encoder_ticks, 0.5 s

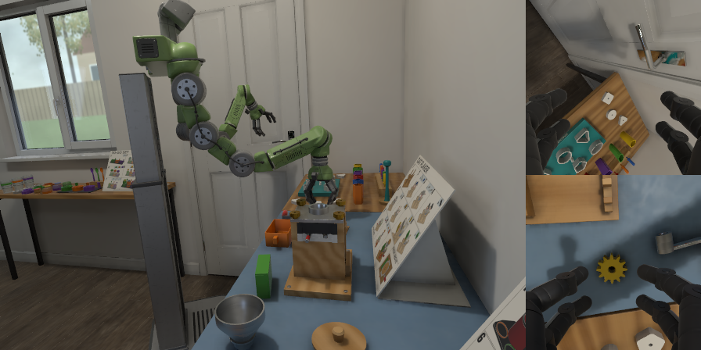R joints 10 12 24 74 124 142 -27, 535 -274 70, -1 0 -100, -78 62 1, 50, tips 18 -33 147, 18 33 146, -18 33 147, -18 -33 147. L joints 29 -5 59 93 124 144 -57, 513 430 328, 52 27 -81, 72 38 59, 98, tips 19 57 147, 18 -57 147, -18 -57 147, -18 57 147. Torso joints 748. Base. Camera 49 -1425 466, 21 95 -21, 97 -24 -8
2157,2185,2318,2888,3461,3669,1741,50,18,-33,147,18,33,146,-18,33,147,-18,-33,147,2374,1996,2716,3101,3457,3683,1399,98,19,57,147,18,-57,147,-18,-57,147,-18,57,147,748,0,0,2048

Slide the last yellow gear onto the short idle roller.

2159,2185,2308,2896,3477,3651,1758,50,18,-34,147,18,33,146,-18,33,147,-18,-33,147,2374,1996,2716,3101,3456,3683,1399,98,19,57,147,18,-57,147,-18,-57,147,-18,57,147,748,0,0,2048
